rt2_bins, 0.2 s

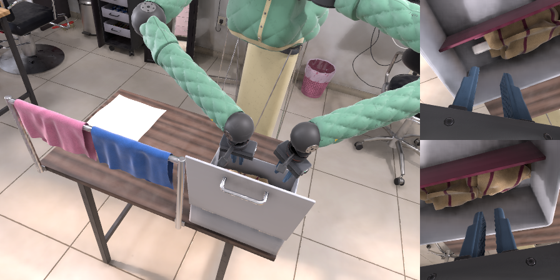R 660 297 885, -31 -4 -95, 27 -96 -5, 14. L 613 447 884, -10 -13 -99, -29 -95 15, 30. Camera 1330 587 1653, -62 -38 -69, -60 80 10

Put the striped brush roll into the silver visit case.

0 128 128 128 128 128 128 223 129 129 126 129 123 106 186
